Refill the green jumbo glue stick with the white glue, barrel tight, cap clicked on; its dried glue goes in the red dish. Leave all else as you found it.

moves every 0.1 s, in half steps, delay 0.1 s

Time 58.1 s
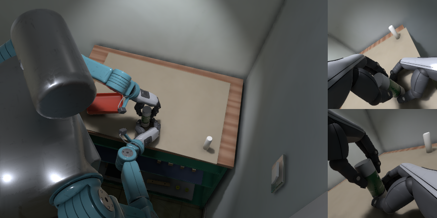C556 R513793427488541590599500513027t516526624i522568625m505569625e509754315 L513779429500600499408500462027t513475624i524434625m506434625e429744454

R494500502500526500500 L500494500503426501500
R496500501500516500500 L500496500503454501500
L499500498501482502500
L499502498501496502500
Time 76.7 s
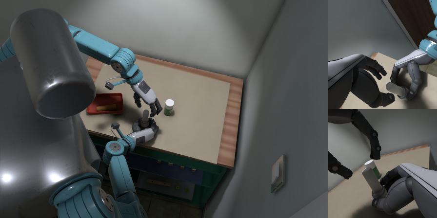C556 R513793428502541591600500498027t515526624i522567625m504569625e504755318 L514768429505600502412503546050t514485624i524420625m506419625e427722473

Rt504531489m500488496 L563486538497452503500
L582502548497444505500e559516482
L588510553497440505500
L576518544497450503500
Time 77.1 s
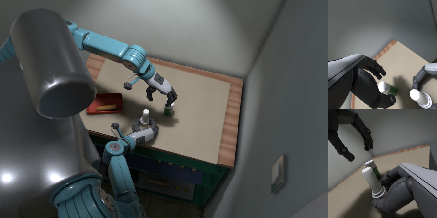C556 R513793428502541591600500498027t515526624i522567625m504569625e504755318 L527767437501600501401501514051t515486624i524421625m506420625e435724470

L553522531498466501500
L527516516500482500500
hold
L500502500
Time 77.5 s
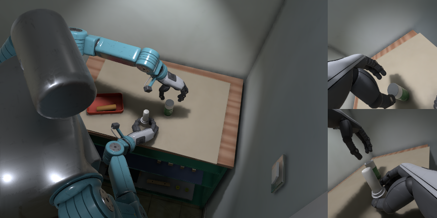C556 R513793427502541591600500498027t515526624i522567625m504569625e504755318 L537770443500600500400500492051t515486624i524421625m506420625e444727465

hold
hold
L500504500
L500522500
L500542500t500497500i500502500m500503500
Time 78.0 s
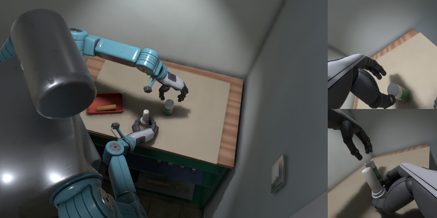C556 R513793427502541591600500498027t515526624i522567625m504569625e504755318 L537772443500600500400500492051t515486624i524421625m506420625e444728465

L500552500t500495500i500505500m500505500
L500554500t500495500m500505500
L500552500t500496500i500504500m500505500
L500548500t500496500i500504500m500505500
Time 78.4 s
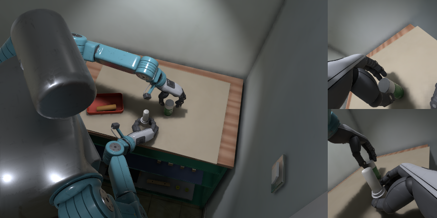C556 R513793427502541591600500498027t515526624i522567625m504569625e504755318 L537784443500600500400500492041t515481624i523425625m506425625e443732462

L500530500i500504500m500505500
Lt500497500i500504500m500505500
Lt500497500i500504500m500505500
L500500500t500497500i500504500m500505500
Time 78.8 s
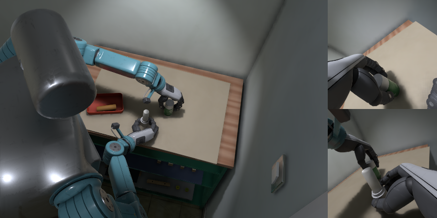C556 R513793427502541591600500498027t515526624i522567625m504569625e504755318 L537787443500600500400500492033t515478624i523430625m506431625e443734461

L500494500500498500500t500501500i500504500m501500500
L500460500500490500500i500504500
Ri498478492m501488496 L500420500500482500500i500504500
L497394499500474500500i500504500e514472516
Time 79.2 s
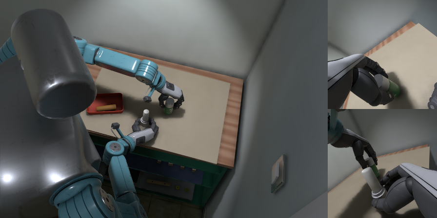C556 R513793428502541591600500498027t515526624i522567625m504569625e504755318 L537779443500600500401500485032t515480624i524434625m507431626e443732462

L492390494501470502500t501494499i500502499m499503499
L471412482501470502500t502480496i499507498m499509497
L448444465500470500500t503469490i498512495m499515494
L424474452500470500500t503467489i498515495m499516494
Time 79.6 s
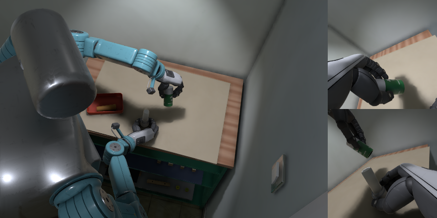C556 R513793427502541591600500498027t515525624i522567625m504569625e504755318 L532761440500600500406500466028t515477624i524436625m506432625e446728464

L411492444501470502500i498516495m499517493
L422510450499474503500
L445520464498480501500e485522486
L472518480
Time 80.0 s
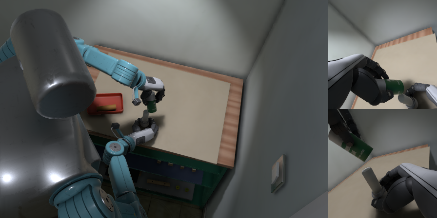C556 R513793427502541591600500498027t515525624i522567625m504569625e504755318 L516760430500600499415500447026t515476624i524437625m506433625e441733462

L491508492501498502500
hold
hold
L503500497517510507500
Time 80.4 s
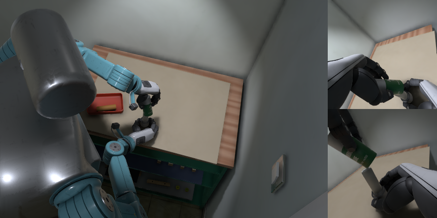C556 R513793427502541591600500498027t515525624i522567625m504569625e504755318 L514762428500600500416500445026t515476624i524437625m506433625e440735461

L504500494535520511500
L503500490542526513500
L503502490542526513500
L504502492542526513500
